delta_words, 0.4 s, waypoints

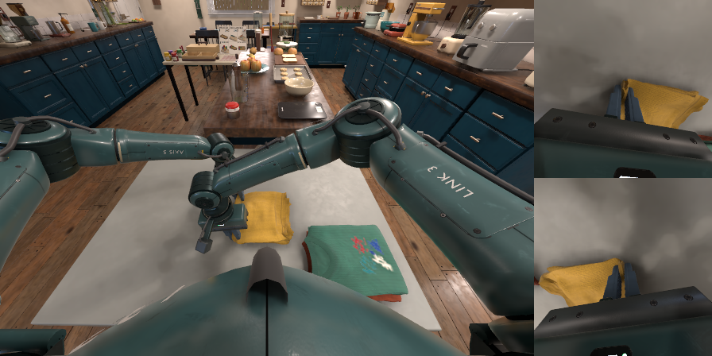R -93 483 238, 14 99 2, -99 14 -2, 7. L -94 483 375, 14 99 0, 99 -14 -1, 8. Base. Head 0 46. Camera 1302, 0 72 69, 100 0 0

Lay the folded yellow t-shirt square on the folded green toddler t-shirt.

R right 4 up 4 near 1 tipaway 0 close 3 L right 3 up 3 tipaway 0 close 1 B500500500 E499500
